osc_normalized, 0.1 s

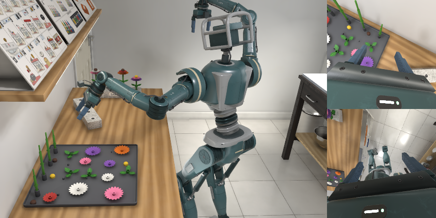R 395 -132 485, 0 0 -100, 0 -100 0, 110. L 209 744 208, 17 59 -79, 96 -29 0, 80. Base. Camera -1088 1168 899, 73 -51 -45, -56 -83 4

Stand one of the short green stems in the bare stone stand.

[0.000, 0.000, 0.000, 0.000, 0.000, 0.000, -1.00, 0.018, 0.096, -0.090, 0.044, -0.022, -0.007, 0.28, 0.000, 0.000, 0.000]
